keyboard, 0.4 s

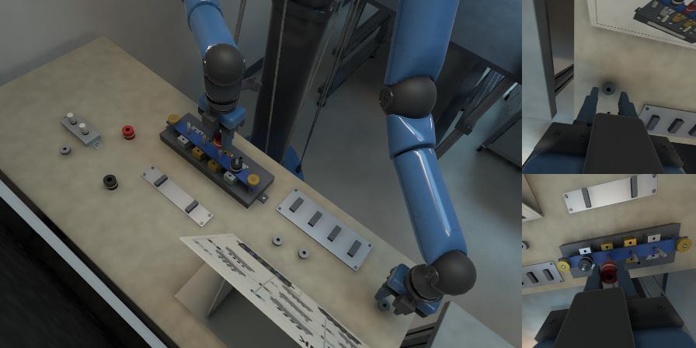R -13 650 504, 0 100 0, -78 0 63, 29. L 388 748 166, 0 100 0, -78 0 62, 39. Base. Camera 1588, 11 84 53, 99 -13 0

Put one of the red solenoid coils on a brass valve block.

R> f31 x10
